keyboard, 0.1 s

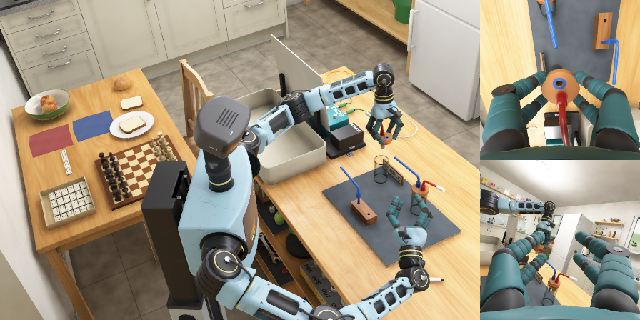R 334 1105 1078, 14 -41 90, 90 -32 -29, 40, tips 18 -28 131, 19 28 131, -19 28 131, -19 -28 131. L 348 1165 1456, 3 99 -16, -94 -3 -35, 34, tips 19 26 131, 19 -25 130, -19 -24 130, -19 26 131. Base. Camera 1394, -8 64 77, 99 13 0

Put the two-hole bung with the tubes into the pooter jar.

L> f12 w4 i2 q1 j1 x15
